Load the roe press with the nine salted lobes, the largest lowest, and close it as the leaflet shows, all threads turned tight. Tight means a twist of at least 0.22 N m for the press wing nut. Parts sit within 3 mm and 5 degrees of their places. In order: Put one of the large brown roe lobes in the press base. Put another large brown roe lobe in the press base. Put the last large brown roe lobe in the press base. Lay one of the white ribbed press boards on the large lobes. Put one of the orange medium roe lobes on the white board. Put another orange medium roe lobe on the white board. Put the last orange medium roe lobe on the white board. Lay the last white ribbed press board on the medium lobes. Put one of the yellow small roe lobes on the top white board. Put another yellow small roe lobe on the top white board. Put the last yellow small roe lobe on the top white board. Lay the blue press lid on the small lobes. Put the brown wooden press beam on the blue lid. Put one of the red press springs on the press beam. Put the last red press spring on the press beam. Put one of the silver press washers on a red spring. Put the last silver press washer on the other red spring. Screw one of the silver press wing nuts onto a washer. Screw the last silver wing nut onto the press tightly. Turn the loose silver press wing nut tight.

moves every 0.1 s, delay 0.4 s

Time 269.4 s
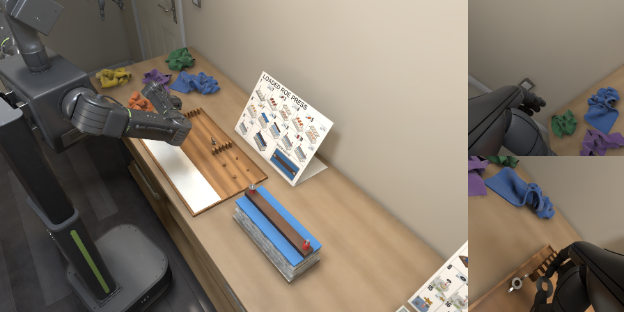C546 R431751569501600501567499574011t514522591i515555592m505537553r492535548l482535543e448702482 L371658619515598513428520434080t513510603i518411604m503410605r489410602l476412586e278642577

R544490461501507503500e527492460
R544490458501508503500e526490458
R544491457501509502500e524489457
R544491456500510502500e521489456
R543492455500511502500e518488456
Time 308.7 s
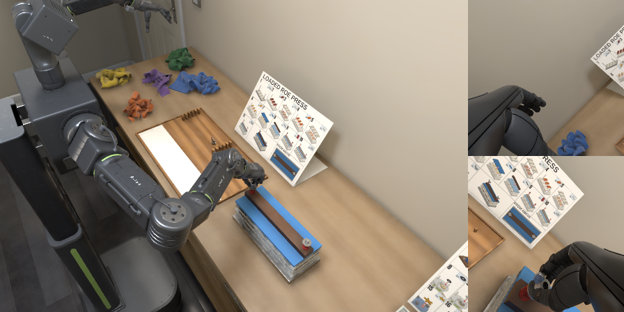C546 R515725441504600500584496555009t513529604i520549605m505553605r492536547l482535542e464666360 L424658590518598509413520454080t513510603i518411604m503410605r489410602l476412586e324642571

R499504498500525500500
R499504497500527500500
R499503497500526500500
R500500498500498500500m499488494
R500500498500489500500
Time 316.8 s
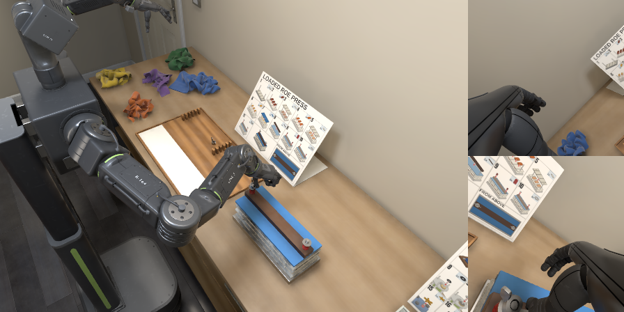C546 R525725439500600500594500533040t514517604i520569605m505569605r492533556l482533550e467670365 L424658590518598509413520454080t513510603i518411604m503410605r489410602l476412586e324642571

Rt503494501
Rt504496501
Rt504497501
hold
Rt504499500
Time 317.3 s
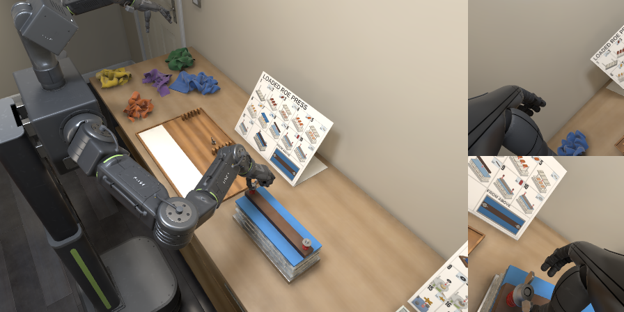C546 R521725439500600500594500533046t509510604i520569605m505569605r492533556l482533550e466670363 L424658589518598509413520454080t513510603i518411604m503410605r489410602l476412586e324642571

hold
Rt503500500
Rt503501500
Rt502501500i500498500m500499500
Rt501505500i500495500m500495500
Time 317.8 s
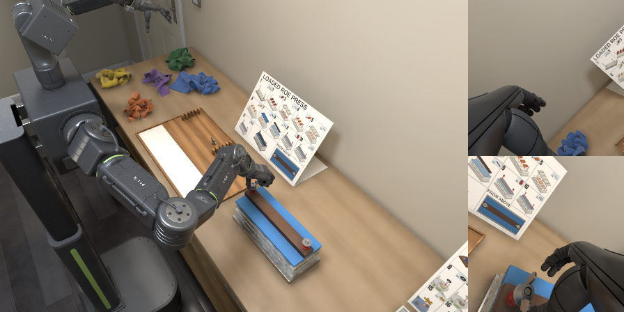C546 R520725439500600500594500533049t511507605i520569605m505569605r492533556l482533550e466670363 L424658589518598509413520454080t513510603i518411604m503410605r489410602l476412586e324642571

R499499500t500505500
R499498500t500505500i500495500m500496500
Rt500504500i500496500m500496500
R499497500t501504500
R499496500t501501500i500499500m500500501
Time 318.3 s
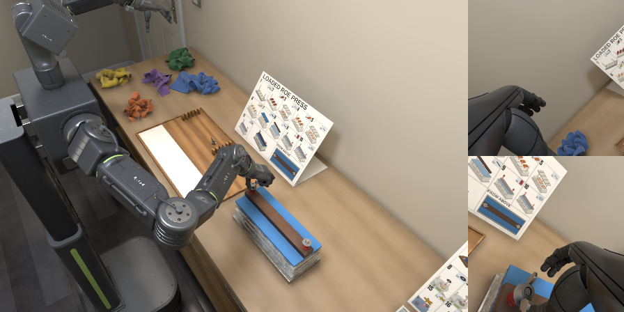C546 R520725439500600500594500533046t512509605i520567605m505568605r492533556l482533550e466670363 L424658589518598509413520454080t513510603i518411604m503410605r489410602l476412586e324642571

R499493500t501507499i500497500m500497500r500500499l501500499
R499489499t501513498i500493499m500494499r500500497l500500498
R499484500t500501500i500501500m500499500r500501500l500499500
R498481502m500502500r500500501
R497483507l500500501
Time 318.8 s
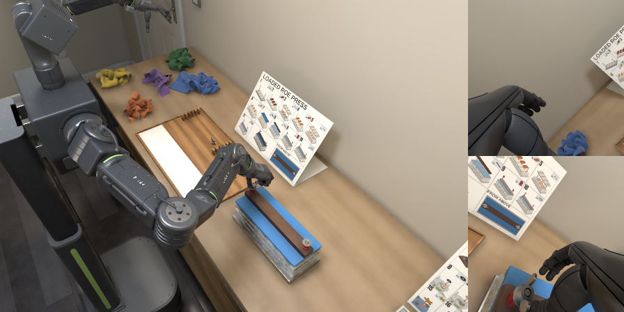C546 R520725440500600500594500533034t512515605i520562605m505562605r492533556l482533550e466670363 L424658590517598509413520454080t513510603i518411604m503410605r489410602l476412586e324642571

R495488513501500501500
R494495518
R493500521
R492504523
R489508527500499500500
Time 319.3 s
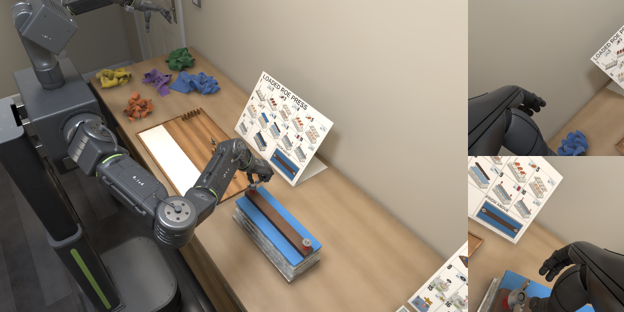C546 R520719440500600500594500533031t512518604i520561605m505561605r492533555l482533550e466668363 L424658589518598509413520454080t513510603i518411604m503410605r489410602l476412586e324642571

R486513536500498501500e514517527
R481519547501497501500e516522536
R477525559501497501500
R473529567501496501500
R470531572501496501500e515528562
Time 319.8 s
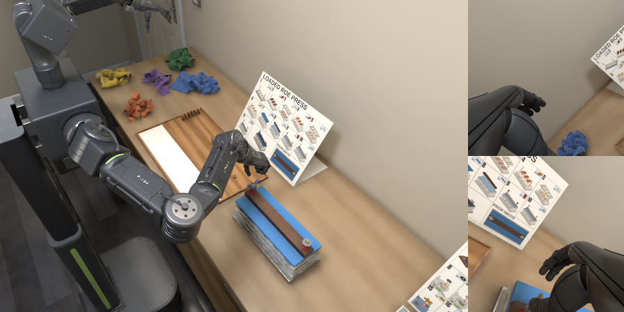C546 R518719449499600500594501533032t512517604i520562605m505561605r492533555l482533550e470672369 L424658590517598509413520454080t513510603i518411604m503410605r489410602l476412586e324642571

R468530574501496500500e512524565
R466529574501495499500e510517568
R464529574500495499500e506514570
R463528574500495499500e500515572
R463527574500496499500e493517574
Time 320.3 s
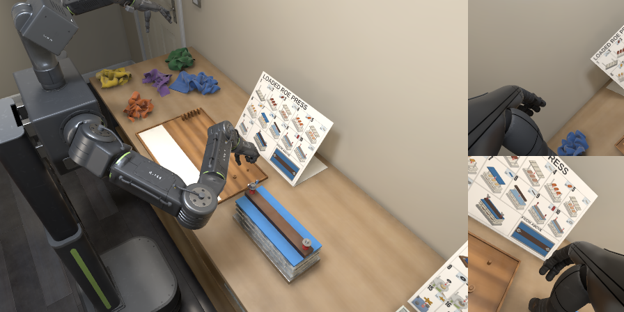C546 R509729472497600501593502538032t512517604i520562605m505561605r492533556l482533550e476683387 L424658590517598509413520454080t513510603i518411604m503410605r489410602l476412586e324642571

R462526573501496499500e485519574
R461526572501497498500e478518574
R461527570500497498500e472516573
R461528567e466514571
R468529554
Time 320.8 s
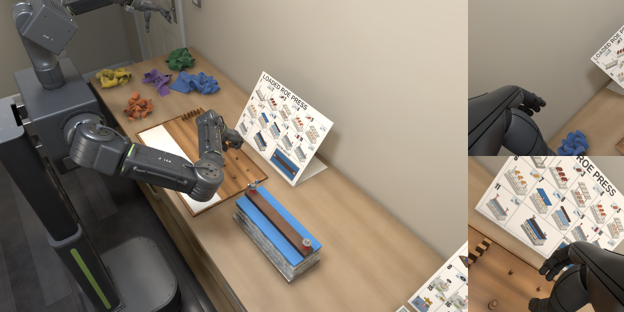C546 R495741501497600500590502543032t512517604i520562605m505561605r492533556l482533550e478690415 L424658590517598509413520454080t513510603i518411604m503410605r489410602l476412586e324642571

R476529538
R486523520501500499500
R493514508
hold
hold
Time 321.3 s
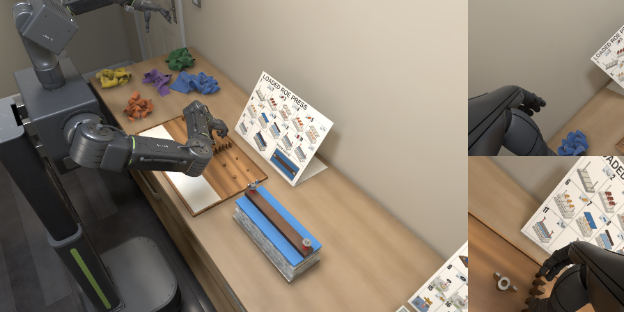C546 R481752529499600499589501546032t512517604i520562605m505561605r492533556l482533550e467696443 L424658590518598509413520454080t513510603i518411604m503410605r489410602l476412586e324642571

hold
hold
hold
hold
R501499497
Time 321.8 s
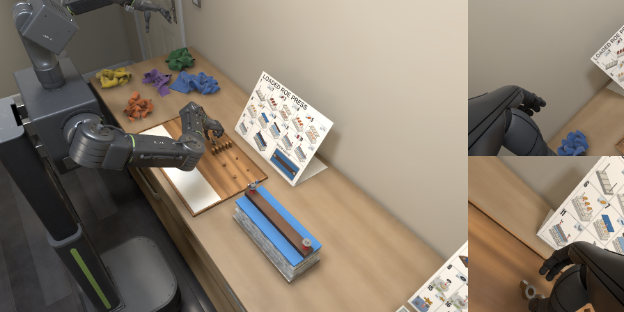C546 R477758535500600500589500546032t512517604i520562605m505561605r492533556l482533550e462698449 L424658590518598509413520454080t513510603i518411604m503410605r489410602l476412586e324642571

hold
hold
hold
hold
R499508499
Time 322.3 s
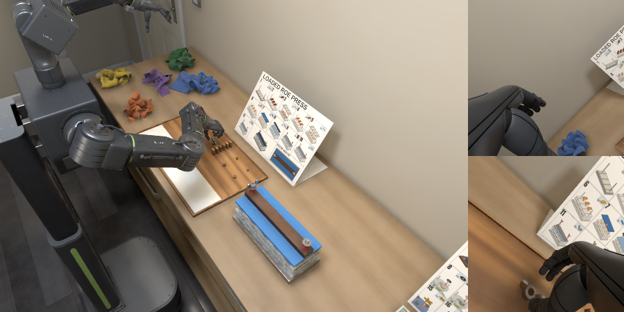C546 R477758535500600500589500546032t512517604i520562605m505561605r492533556l482533550e462698449 L424658590518598509413520454080t513510603i518411604m503410605r489410602l476412586e324642571

R499516499500499500500
R499521499
R499520499
R500514499
hold
hold
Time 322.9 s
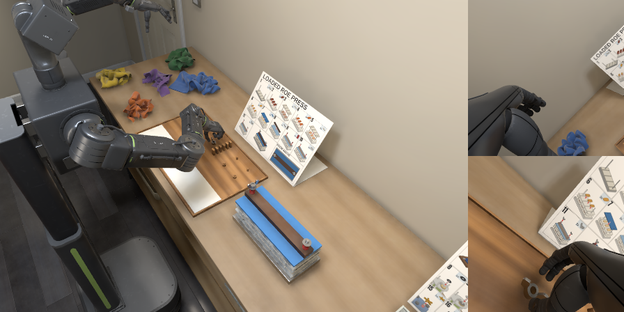C546 R477761535500600500588500547032t512517604i520562605m505561605r492533556l482533550e461699449 L424658590518598509413520454080t513510603i518411604m503410605r489410602l476412586e324642571

hold
hold
Rt500503500i500498500m500498500
Rt500505500i500496500m500496500
Rt500505500i500496500m500496500
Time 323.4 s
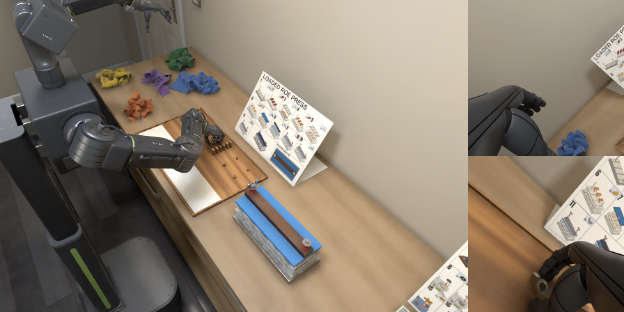C546 R478766535500600500588500547032t512517604i520562605m505561605r492533556l482533550e459701450 L424658590518598509413520454080t513510603i518411604m503410605r489410602l476412586e324642571

Rt500504500i500496500m500496500
Rt500504500i500496500m500496500
Rt500504500i500496500m500496500
Rt500504500i500495500m500496500
Rt500504500i500495500m500496500
Rt500504500i500495500m500496500
Rt500502500i500499500m500499500
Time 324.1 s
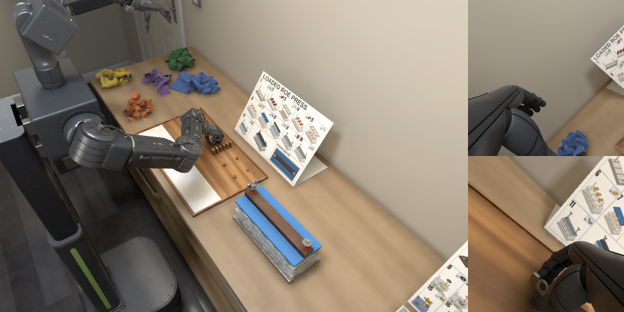C546 R477766535500600500588500547020t512523604i520556605m505556605r492533556l482533550e459701450 L424658590518598509413520454080t513510603i518411604m503410605r489410602l476412586e324642571

Rt501508497i500497498m500497498r500500499l501500499
Rt502515495i499494497m500494497r500500497l501500498
Rt502519493i499492497m500493496
R499498498t501517494i498491497r500500497l500500498
R499494498t501514496i498492498m499494498l500500498
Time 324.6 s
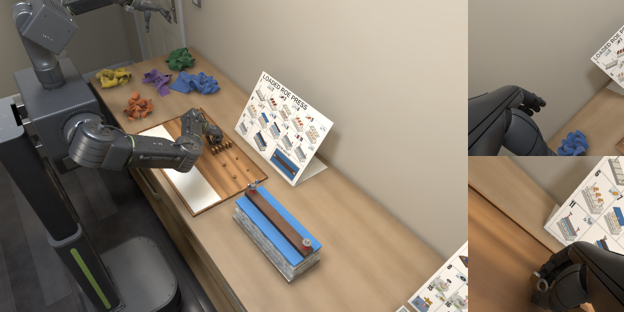C546 R478766535500600500588500547014t512525605i520552606m505552605r492533555l482533550e459701450 L424658590518598509413520454080t513510603i518411604m503410605r489410602l476412586e324642571

R500485498t501511497i499493498m499496499r500500498
R503475495r500500498l501501498e512490495
R513467483500501500500m500495498r500500498e522486482
R526464467500502501500t501512496r500500498l500500498
R537465452500504501500t502514495i498492497m500494497r500501498l500500498
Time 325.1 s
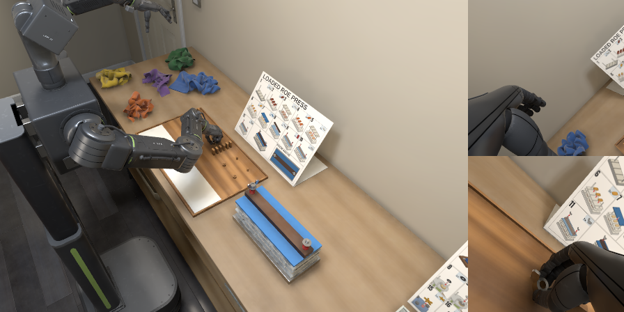C546 R477765535500600500588500547011t513528604i520552605m505551605r492533552l482533547e459701449 L424658590518598509413520454080t513510603i518411604m503410605r489410602l476412586e324642571

R544468442500505501500t502516494i498491497m500493497
R547472436500505501500i498490497l500501499e529484441
R547474433500506501500r500501499e525482439
R546476432500506501500e520481439
R545477431500506501500e515481439
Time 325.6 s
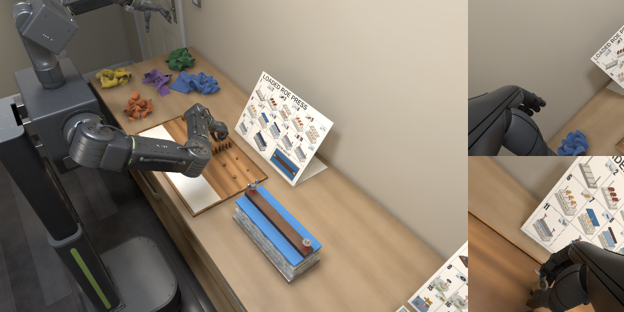C546 R485753525499600500589500545011t513528604i520552605m505551605r492534549l482534544e468697441 L424658590518598509413520454080t513510603i518411604m503410605r489410602l476412586e324642571

R544478430500506501500e510480440
R544479429499507501500r499501499e506479442
R542479428499507501500e503477444
R541479428499508501500
R540479428500508500500
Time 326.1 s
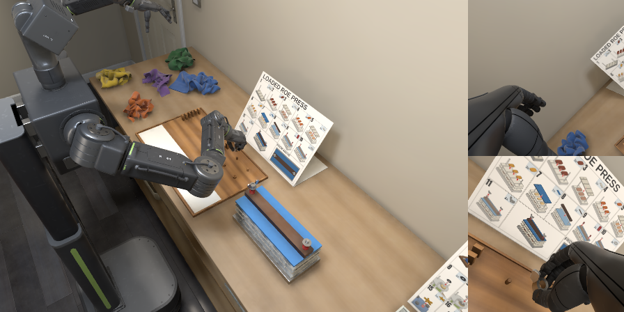C546 R504743499499600501593501538011t513528604i520552605m505551605r492535548l482535543e477690416 L424658590518598509413520454080t513510603i518411604m503410605r489410602l476412586e324642571

R539480428500508500500
R537480427500508500500
R536481426499507500500
R535480426499507500500
R534481425499507500500
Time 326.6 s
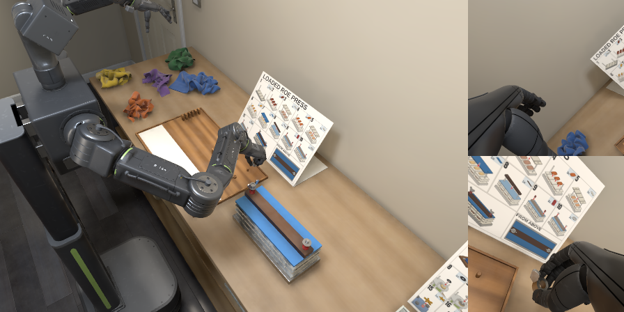C546 R520735471498600501596502528011t513528604i520552605m505551605r491536547l482535543e479682393 L424658590518598509413520454080t513510603i518411604m503410605r489410602l476412586e324642571

R533481425500507499500e485478466
R532481424500507499500e484477468
R530481424500507499500
R529482423499506499500
R527484422499506499500
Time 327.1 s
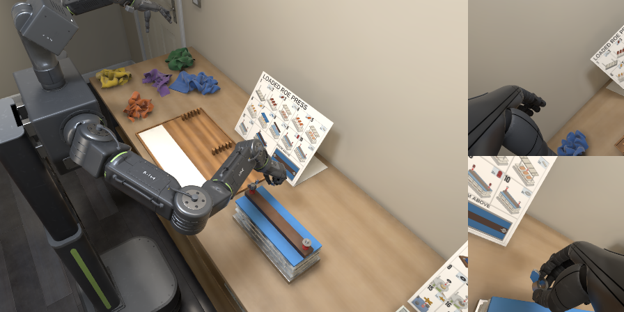C546 R535728442497600500598503519011t513528604i520552605m505551605r491536547l482535543e473673375 L424658589518598509413520454080t513510603i518411604m503410605r489410602l476412586e324642571

R526486422499505498500
R523490424499505498500
R520495428
R515504444500503499500
R509511461
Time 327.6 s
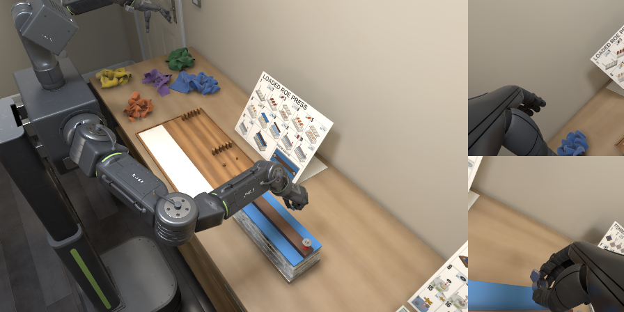C546 R547721412498600500599502510011t513528604i520552605m505551605r491536547l482535543e467665363 L424658589518598509413520454080t513510603i518411604m503410605r489410602l476412586e324642571

R504512479
hold
R499503498499500499500
Rt501510497i499492497m500496499r500501500
R498499500
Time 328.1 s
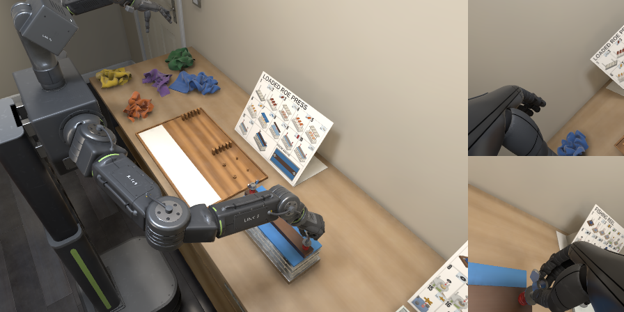C546 R554722389499600500600501506011t513528604i520552605m505551605r491536547l482535543e463663359 L424658589518598509413520454080t513510603i518411604m503410605r489410602l476412586e324642571

hold
R499499500
R499500500501500499500
R498501500502500499500
R498501500502500498500
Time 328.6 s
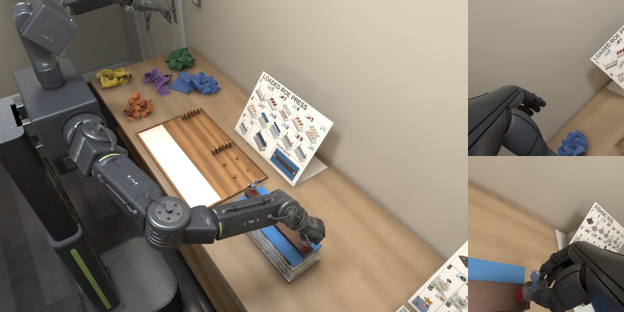C546 R555723387500600500600500506011t513527604i520552605m505551605r491536547l482535543e463663359 L424658589517598509413520454080t513510603i518411604m503410605r489410602l476412586e324642571

R497501500502500498500
R497501499502500498500
R498502499502500498500
R498503499
R499505500
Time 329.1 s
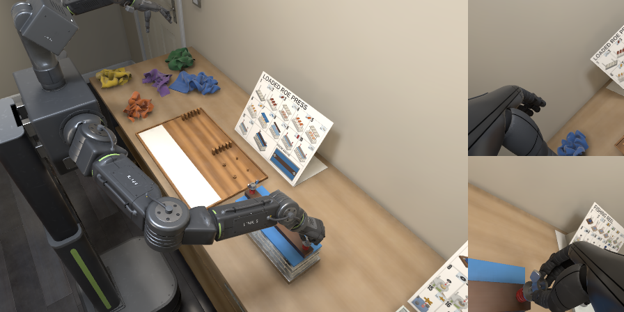C546 R555724387501600501600498506011t513527604i520551605m505551605r491536547l482535543e462663358 L424658589517598509413520454080t513510603i518411604m503410605r489410602l476412586e324642571

R499506500
R499506500500504500500
R498504500500512500500
R498503500500519500500
R498503500500524500500t502512496
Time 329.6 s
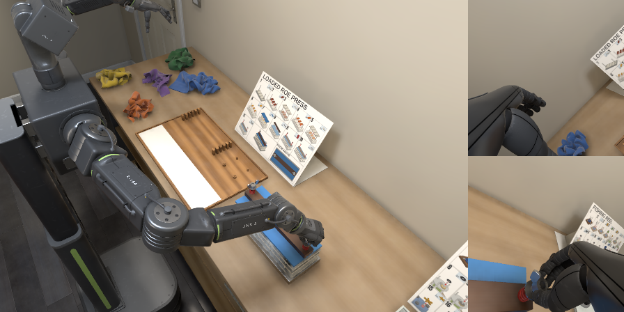C546 R554725387503600503600496506011t513527604i520551605m505551605r491536547l482535543e462663357 L424658589517598509413520454080t513510603i518411604m503410605r489410602l476412586e324642571

R499503500500526500500t503513496i498491497m500494497
R499499499500495500500t504515495i498490497m500492497
hold
Rm499492497
Ri497489496
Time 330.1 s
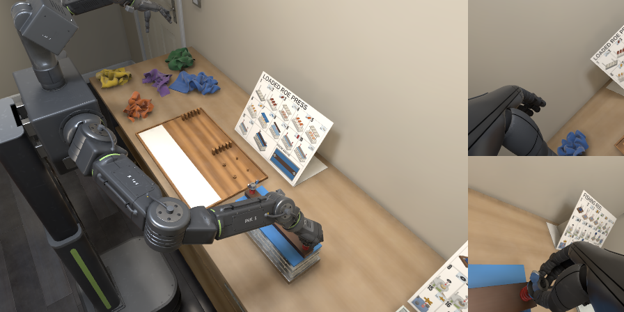C546 R554727387504600503599497486011t511528604i521552605m505552605r491536547l482535543e463664358 L424658590518598509413520454080t513510603i518411604m503410605r489410602l476412586e324642571

hold
hold
R499499500t501510497i499493498m500496498
R499497500t501502500i500498500m500499500
R499495500498500502500t500499500i501501500m500501500
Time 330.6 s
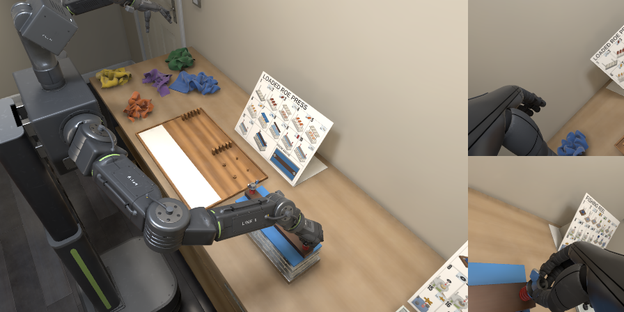C546 R554726387503600503600497494010t513528604i520552605m505550605r491536547l482535543e462664358 L424658589517598509413520454080t513510603i518411604m503410605r489410602l476412586e324642571

R499492502497500503500t500499500i500501500m500501500
R503493509497500503500t500499500i500502500m500502500
R509494515t500498500i500502500m500502500
R517497517t500493500i500506500m500508500r500500501l500500501
R523499514t500486499i500511499m500513499r500498505l501498502
R527500505t500486500i500513500m500514500r500499503l500499504
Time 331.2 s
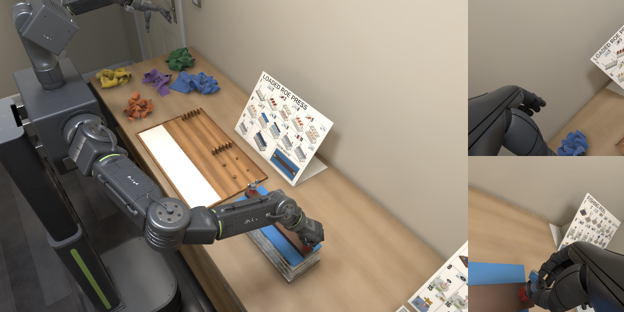C546 R554725387501600501600499494015t513526604i520554606m505552605r491536547l482535543e463664359 L424658589517598509413520454080t513510603i518411604m503410605r489410602l476412586e324642571

R528500496i500509500m501509500r500499505l500499503
R523499487t501497500r500499504
R516500480l500500501
R507500476l500500501
R497500474t498505500r500500501l500500501
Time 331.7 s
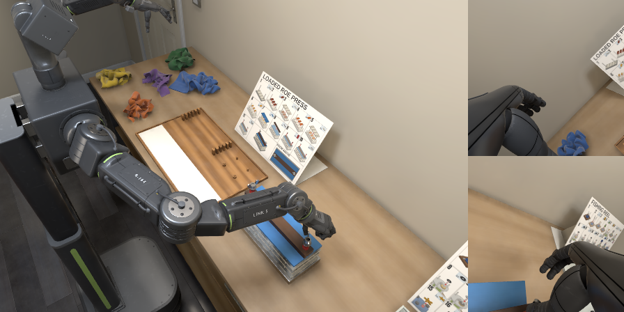C546 R562724392500600500600500494046t512508604i520567606m505567605r491535551l482533546e468668366 L424658590517598509413520454080t513510603i518411604m503410605r489410602l476412586e324642571

R487500477t496505500r500500501l501500501
R479500481t495504500l501500501
R474500491500500500500t494502500l500500501
R473500501l500500501
R476500512t497498500l500500501
